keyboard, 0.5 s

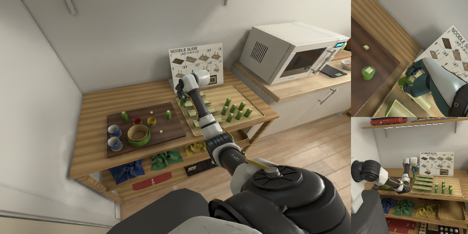R 52 537 614, 0 100 0, -48 0 88, 24, tips 15 27 125, 24 66 125, 6 66 125, -10 42 56, -22 42 51. Base. Head -29 47. Camera 1450, 1 75 66, 100 -1 0

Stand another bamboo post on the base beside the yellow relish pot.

> a119 r2 s20 x14
